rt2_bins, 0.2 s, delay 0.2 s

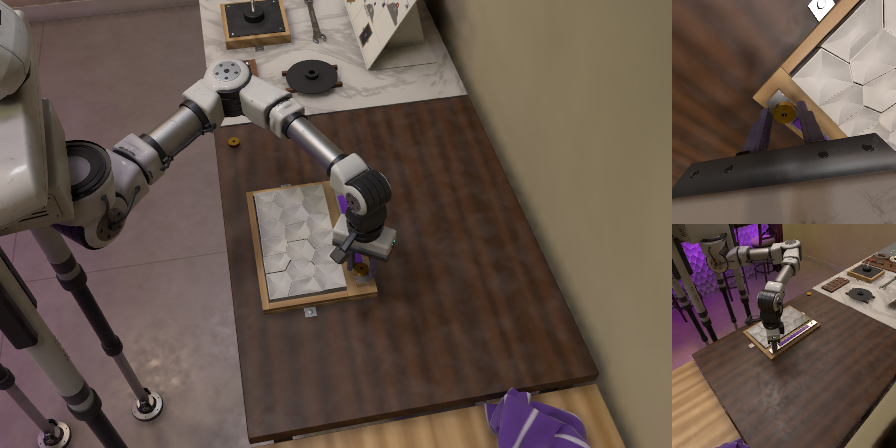R 703 -119 54, -2 -1 -100, -77 64 1, 35. Base. Camera 413 -822 1154, 20 59 -78, 95 -31 0

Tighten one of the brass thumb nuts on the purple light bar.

0 128 128 128 128 128 215 174 128 128 128
